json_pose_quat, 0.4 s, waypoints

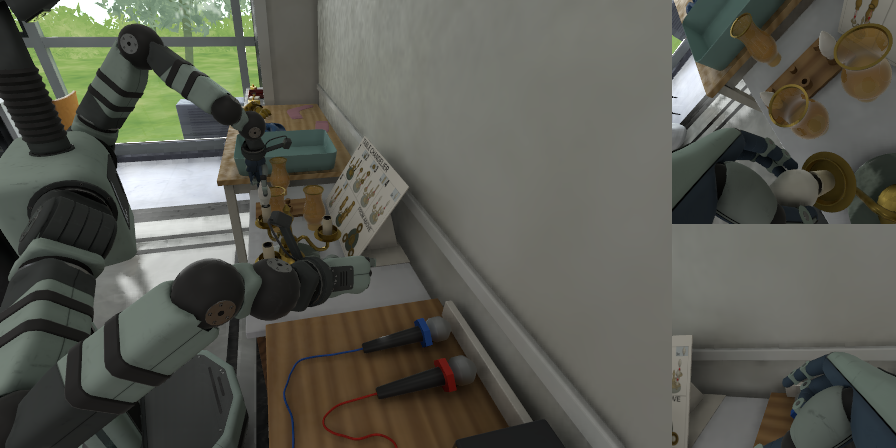R 458 -418 288, 41 72 -57, 87 -49 1, 47, tips 12 -1 104, 12 79 105, 5 37 62, -9 34 55. L 462 51 206, -4 -37 -93, -13 -92 38, 33, tips 12 -14 105, 20 -59 106, 6 -60 105, -8 -34 55. Base. Camera 229 -776 648, 42 72 -55, 87 -49 1
{"right": {"position": [0.458, -0.418, 0.288], "rotation": [0.232, -0.764, -0.448, -0.403], "gripper": 0.047, "thumb": [0.012, -0.001, 0.104], "index": [0.012, 0.079, 0.105], "middle": [0.005, 0.037, 0.062], "ring": [-0.009, 0.034, 0.055]}, "left": {"position": [0.462, 0.051, 0.206], "rotation": [0.191, 0.979, -0.070, -0.008], "gripper": 0.033, "thumb": [0.012, -0.014, 0.105], "index": [0.020, -0.059, 0.106], "middle": [0.006, -0.060, 0.105], "ring": [-0.008, -0.034, 0.055]}, "base": [0.000, 0.000, 0.000]}

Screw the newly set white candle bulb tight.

{"right": {"position": [0.458, -0.419, 0.287], "rotation": [0.233, -0.764, -0.447, -0.403], "thumb": [0.012, -0.002, 0.104], "index": [0.012, 0.080, 0.105]}, "left": {"position": [0.464, 0.049, 0.206], "rotation": [0.178, 0.913, -0.360, -0.066], "gripper": 0.016, "thumb": [0.014, -0.029, 0.103], "index": [0.019, -0.054, 0.104], "middle": [0.005, -0.055, 0.104], "ring": [-0.008, -0.034, 0.051]}}
